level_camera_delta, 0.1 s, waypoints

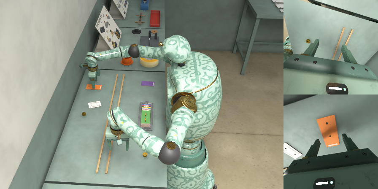R -321 1215 1598, 0 100 1, 6 -1 100, 73. L -103 1089 912, 0 100 0, -100 0 6, 73. Base. Camera 1251, 1 64 77, 100 -1 0

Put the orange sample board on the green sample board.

R500521500500500500500 L500500501501499500500 B500500499
